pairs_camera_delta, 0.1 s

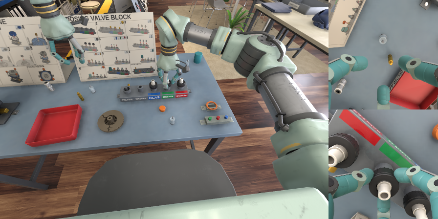R 16 -126 627, 0 61 79, -96 22 -17, 31, tips 0 -22 146, 20 12 146, -21 13 145. L -358 -205 538, 0 61 79, 93 30 -23, 45, tips 0 31 147, 26 -16 146, -26 -15 147. Base. Head -6 52. Camera 488, 0 -61 -79

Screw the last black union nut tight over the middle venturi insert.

R: position x=-1 y=+2 z=+0 rotation rx=-0.1 ry=+25.1 rz=+32.4 grip=-15 thumb thumb_x=-1 thumb_y=+17 thumb_z=-7 index index_x=-28 index_y=-13 index_z=-16 middle middle_x=+26 middle_y=-13 middle_z=-15 | L: position x=+0 y=+0 z=+0 grip=-1 thumb thumb_x=+0 thumb_y=+0 thumb_z=+0 index index_x=+0 index_y=+0 index_z=+0 middle middle_x=-1 middle_y=+1 middle_z=+0 | base forward=+0 left=+0 turn_left=+0.0 | head pan=+0.1 tilt=+0.0
